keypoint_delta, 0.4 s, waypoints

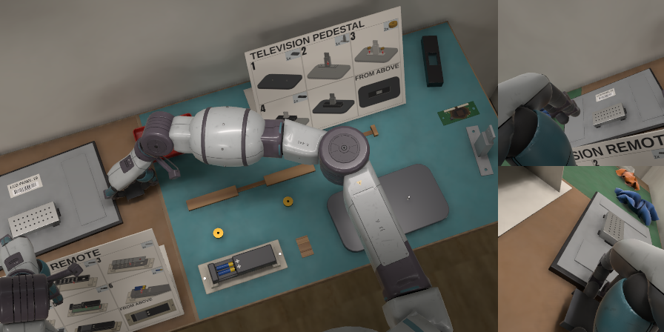R -363 1730 660, 0 100 1, -93 0 -36, 25, tips 25 27 133, 25 90 135, 9 54 80. L -488 1420 362, 0 100 0, 61 0 -79, 119, tips 21 14 152, 30 -130 154, 6 -130 154. Base. Camera 1757, -3 92 39, 100 3 0

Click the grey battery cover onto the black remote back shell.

R509472492485500496514500502t501510497i502489497m500501499 L500500500 B500500500
